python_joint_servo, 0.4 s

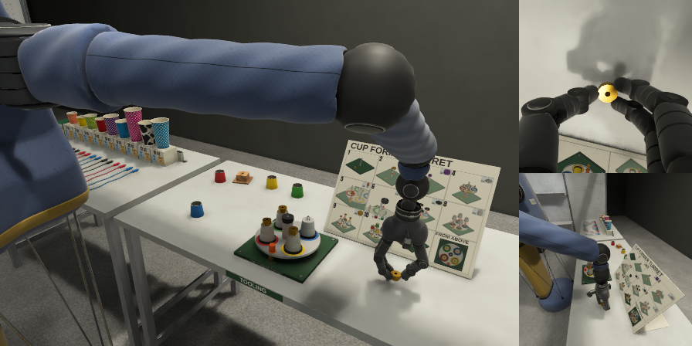R joints 91 74 -121 81 -61 4 -7, 637 -778 44, 0 0 -100, -26 97 0, 18, tips 0 -20 176, 15 20 177, -15 19 178. Torso joints 841. Base. Camera -248 -944 710, 75 53 -40, 57 -82 -2
arm.servo_j([1.594, 1.291, -2.104, 1.419, -1.061, 0.077, -0.116])
arm.gripper.move(0.018)
arm.move_thumb(0.000, -0.020, 0.176)
arm.move_index(0.015, 0.020, 0.177)
arm.move_middle(-0.015, 0.019, 0.178)
torso.move(0.841)
base.move(0.000, 0.000, 0.000)

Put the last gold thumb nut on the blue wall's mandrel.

arm.servo_j([1.639, 1.283, -2.090, 1.555, -1.112, 0.022, -0.288])
arm.gripper.move(0.003)
arm.move_thumb(0.000, -0.013, 0.173)
arm.move_index(0.015, 0.014, 0.175)
arm.move_middle(-0.015, 0.013, 0.175)
torso.move(0.844)
